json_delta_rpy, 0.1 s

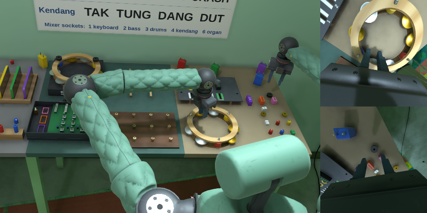R 1003 -259 92, 0 0 -100, -22 -98 0, 41. L 717 92 71, 8 -14 -99, -79 -62 2, 19. Base. Camera -487 271 1166, 74 1 -67, 10 -99 10

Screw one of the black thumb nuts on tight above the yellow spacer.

{"right": {"position": {"x": 0.1, "y": 0.4, "z": -13.6}}, "left": {"position": {"x": 5.0, "y": 11.9, "z": -0.8}, "rotation": {"roll": -0.7, "pitch": -0.8, "yaw": -2.1}}}
